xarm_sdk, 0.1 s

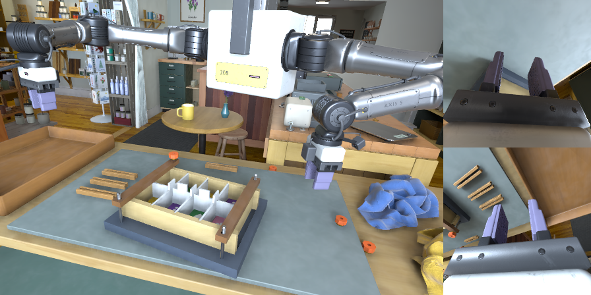R 579 -359 251, 0 0 -100, 1 -100 0, 34. L 313 358 138, 0 -1 -100, 79 62 0, 39. Base. Camera 935 442 454, -79 -47 -39, -53 85 6
right.set_servo_cartesian([578.8, -359.1, 251.2, -179.8, 0.0, 0.3])
right.set_gripper_position(306)
left.set_servo_cartesian([312.5, 358.0, 138.3, -179.8, 0.4, 128.1])
left.set_gripper_position(357)
base.move(0.0, 0.0, 0.0)

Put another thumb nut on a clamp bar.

right.set_servo_cartesian([578.8, -359.1, 251.0, -179.9, 0.0, 0.3])
left.set_servo_cartesian([290.7, 407.3, 106.3, -180.2, 0.2, 136.6])
base.move(-0.1, 0.0, 0.0)
